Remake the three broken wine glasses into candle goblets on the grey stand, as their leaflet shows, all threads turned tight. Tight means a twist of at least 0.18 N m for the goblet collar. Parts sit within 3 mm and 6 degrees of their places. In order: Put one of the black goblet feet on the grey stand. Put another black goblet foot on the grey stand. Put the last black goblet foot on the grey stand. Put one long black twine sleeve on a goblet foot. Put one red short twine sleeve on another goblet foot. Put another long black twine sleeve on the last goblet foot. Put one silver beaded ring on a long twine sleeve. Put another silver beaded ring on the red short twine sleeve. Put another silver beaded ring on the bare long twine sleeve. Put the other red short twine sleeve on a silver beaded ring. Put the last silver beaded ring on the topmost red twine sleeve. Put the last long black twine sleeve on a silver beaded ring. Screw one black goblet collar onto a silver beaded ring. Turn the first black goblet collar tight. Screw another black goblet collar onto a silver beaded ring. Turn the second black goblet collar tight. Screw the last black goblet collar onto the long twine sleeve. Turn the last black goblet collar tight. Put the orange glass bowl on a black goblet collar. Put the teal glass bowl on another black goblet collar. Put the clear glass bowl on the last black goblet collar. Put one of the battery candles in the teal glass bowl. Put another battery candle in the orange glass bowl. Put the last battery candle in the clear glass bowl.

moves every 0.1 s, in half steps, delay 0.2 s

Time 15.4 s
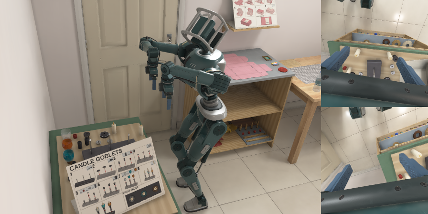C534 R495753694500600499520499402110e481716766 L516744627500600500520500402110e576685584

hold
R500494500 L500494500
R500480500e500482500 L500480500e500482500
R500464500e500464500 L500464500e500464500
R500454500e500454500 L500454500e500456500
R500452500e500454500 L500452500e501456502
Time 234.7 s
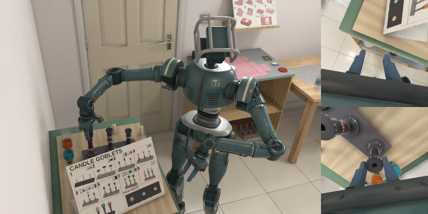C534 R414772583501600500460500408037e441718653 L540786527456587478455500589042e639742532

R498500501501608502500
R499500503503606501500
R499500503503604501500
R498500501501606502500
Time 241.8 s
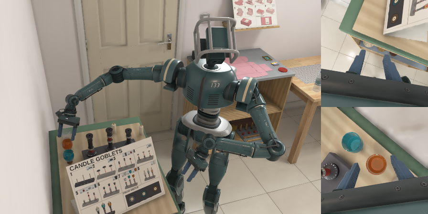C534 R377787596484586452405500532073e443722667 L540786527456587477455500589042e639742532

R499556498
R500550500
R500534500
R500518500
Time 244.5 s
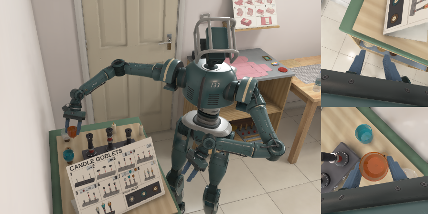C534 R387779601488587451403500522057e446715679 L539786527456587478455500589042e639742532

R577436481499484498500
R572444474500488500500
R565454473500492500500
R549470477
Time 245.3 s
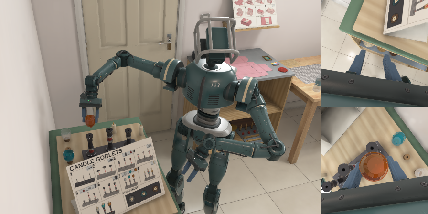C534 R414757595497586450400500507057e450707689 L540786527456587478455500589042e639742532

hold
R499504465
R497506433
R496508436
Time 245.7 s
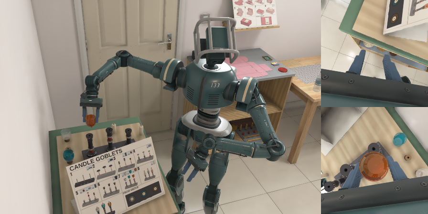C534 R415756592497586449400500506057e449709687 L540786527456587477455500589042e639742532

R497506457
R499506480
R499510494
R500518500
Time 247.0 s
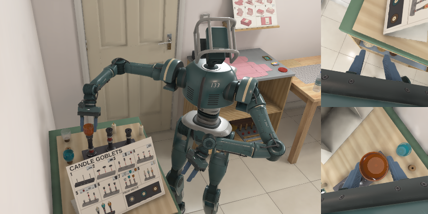C534 R414761581497586450400500506057e445714678 L540786527456587477455500589042e639742532

hold
hold
hold
hold
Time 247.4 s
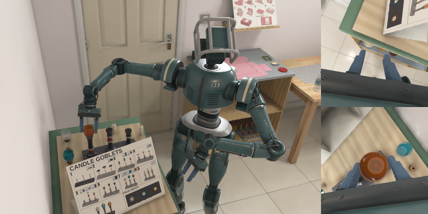C534 R414763581497586450400500506069e445715678 L540786527456587477455500589042e639742532

hold
R500474500
R498448501501500502500
R492440502
R481442498
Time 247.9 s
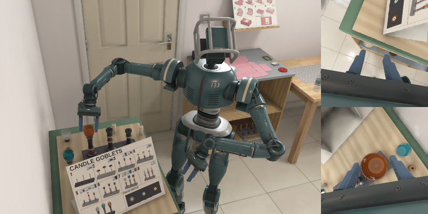C534 R414759581497586449400500506071e445714678 L539786527456587478455500589042e639742532

R459454493e488500470
R438468485
R424486481
R423508477
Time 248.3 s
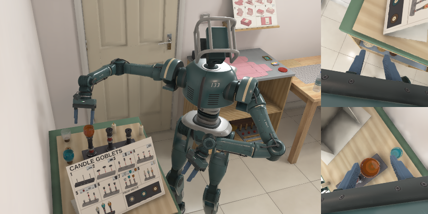C534 R407748580496586450400500506071e444714674 L540786527456587477455500589042e639742532

R434532478
R448556483
R459576489
R469588491
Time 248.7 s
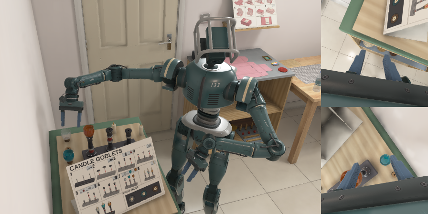C534 R392751576497586450400500506071e442717661 L540786527456587477455500589042e639742532

R479596492501500502500
R487596495
R492590497
R495578498
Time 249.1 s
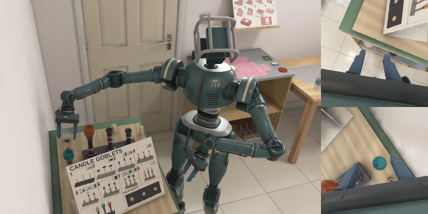C534 R386771573497587450400500506071e442723653 L539786527456587477455500589042e639742532

R496556497
R499536498
R498518501
hold
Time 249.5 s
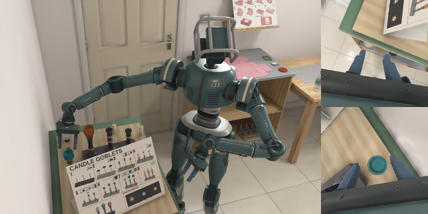C534 R385786573497587450400500506071e443729649 L539786527456587478455500589042e639742532

hold
R498520501
R498544501
R498554501
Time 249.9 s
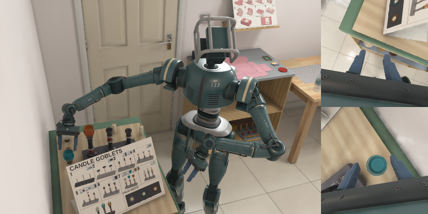C534 R385788573496587450400499506071e443730649 L540786527456587477455500589042e639742532

R500550500
R500534500
R500520500
R500508500
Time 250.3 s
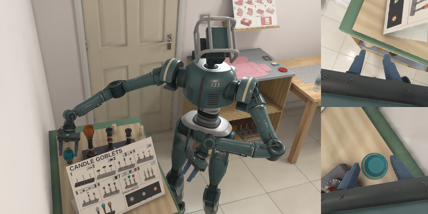C534 R384799573497587450400500506071e445734645 L539786527456587477455500589042e639742532

hold
hold
R498500501502500499481
hold
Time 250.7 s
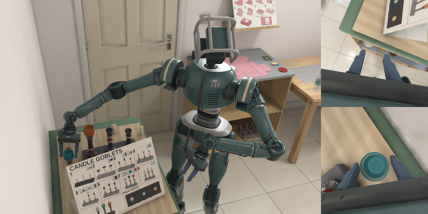C534 R384800573496587450400499506071e445735644 L540786527456587477455500589042e639742532

hold
hold
hold
hold
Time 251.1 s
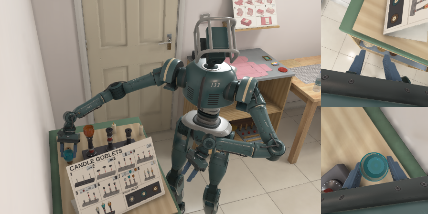C534 R384800573497587451400500506056e446735642 L540786527456587477455500589042e639742532

R501500502500500500495
hold
R500500500
hold
hold
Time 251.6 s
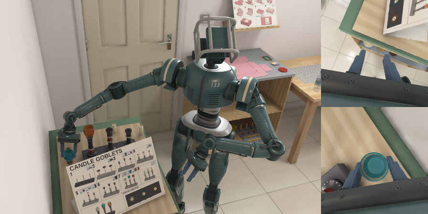C534 R384800573497587451400500506056e445735643 L540786527456587477455500589042e639742532

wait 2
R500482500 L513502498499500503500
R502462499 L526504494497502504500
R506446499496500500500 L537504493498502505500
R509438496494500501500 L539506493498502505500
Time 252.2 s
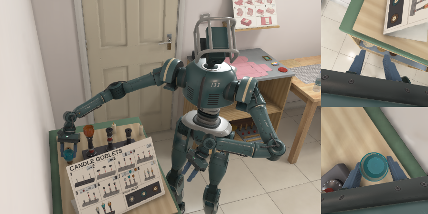C534 R384798573497587451400500506056e445734645 L541786527455586477455500589042e642742533

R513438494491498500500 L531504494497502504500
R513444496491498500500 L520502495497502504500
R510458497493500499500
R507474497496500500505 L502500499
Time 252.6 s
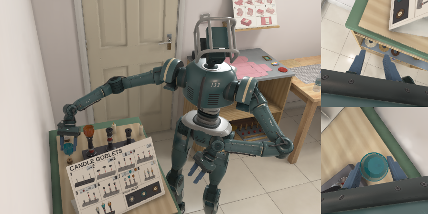C534 R386786572497585447400500506057e443730651 L548787525452585476456500590042e650741535

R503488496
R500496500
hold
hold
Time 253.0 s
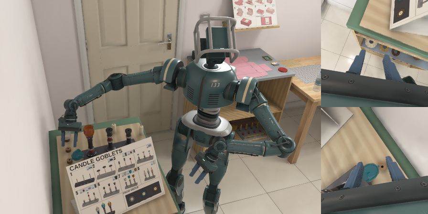C534 R388780572497583444400500506052e443728655 L549787525451584476456500590042e651740536

R501502502504512494521
R504504503507524486500
R505502502507530483500
R505504502509530482500
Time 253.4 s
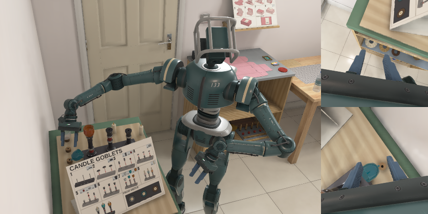C534 R388780572496584445400502509061e443728655 L549787525451584476456500590042e651740536

R504504503509528482500
R504504503507528483500
R505504502507530483500
R506504504509528482500
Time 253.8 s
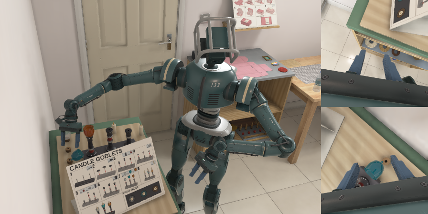C534 R389780573497588452407515534073e443727653 L549787525451584476456500590042e651740536

R505504502509528482500
R505504502507528483500
R506504504508528485500
R506502504510530484500
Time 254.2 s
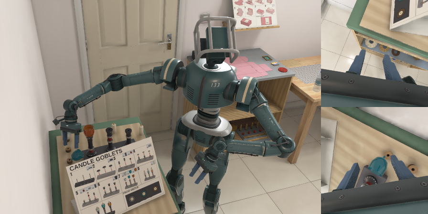C534 R390781573499591458418523552073e443727651 L549787525451584476456500590042e651740536

R505502502509530482500
R504504503507528483500
R505504502507528483500
R506502504509528482500
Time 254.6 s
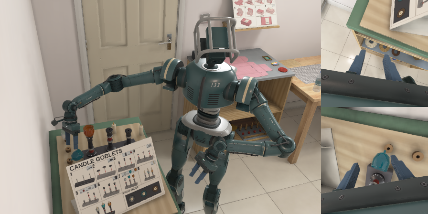C534 R391782574502593464435528571073e443727647 L549787525451584476456500590042e651740536

R506502504509528482500
R507502501508528485500
R507504501508528485500
R507504501507528483500
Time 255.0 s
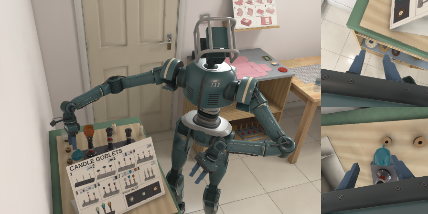C534 R393783574508595470459531586073e443726642 L549787525451584476456500590042e651740536

R505502502509530482500
R505502502508528485500
R505502502505516491500
hold
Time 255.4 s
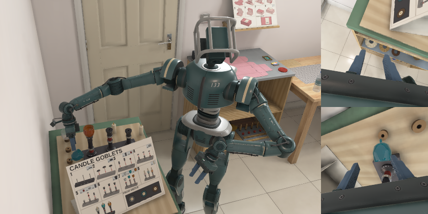C534 R394783575513595473480529594073e444726638 L549787525451584476456500590042e651740536

hold
hold
R503528507
R510556515
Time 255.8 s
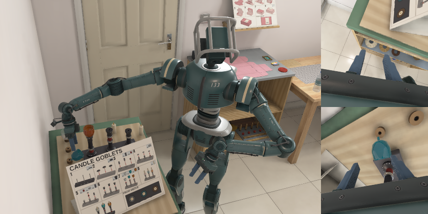C534 R395784575515595474488528595073e444726637 L549787525451584476456500590042e651740536

R509562514500502500500
R506552504
R505542496
R503532492
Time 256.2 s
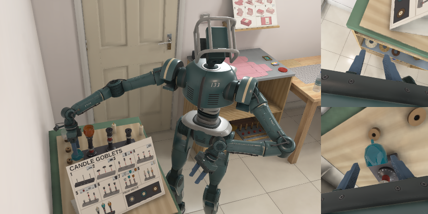C534 R396794577515595474489528595073e444730640 L549787525451584476456500590042e651740536

R501524493
R500516496
R501508497
hold
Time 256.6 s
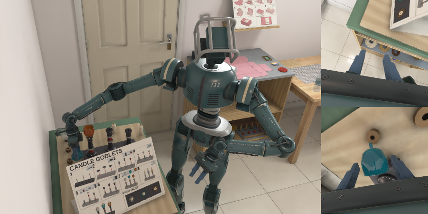C534 R397801576515595474489528595073e446733637 L549787525451584476456500590042e651740536

hold
R500500500500500500479
hold
hold
hold
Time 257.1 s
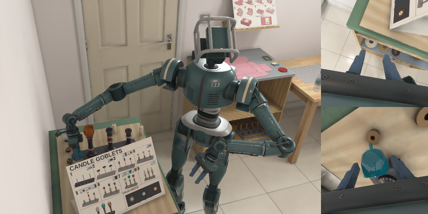C534 R397802576515595474489528595065e446734636 L549787525451584476456500590042e651740536

hold
hold
R500500500500500500493
R500500500500500500504
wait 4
R496486502
R494470505
R489446519498502496500
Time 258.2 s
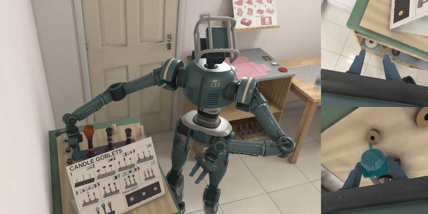C534 R397802576515595474489528595057e446734636 L549787525451584476456500590042e651740536

R490426534498506492500
R497422541499514483500
R507430539497520475500
R515434540495524471500
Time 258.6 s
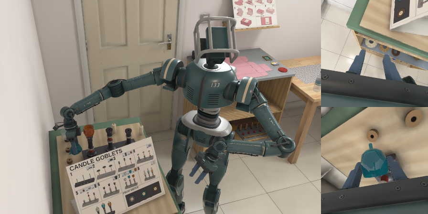C534 R395791580517595473491529595057e444729641 L549787525451584476456500590042e651740536

R518438542495524471500
R524440546495524471500
R529442546497524470500
R531444547498522472500
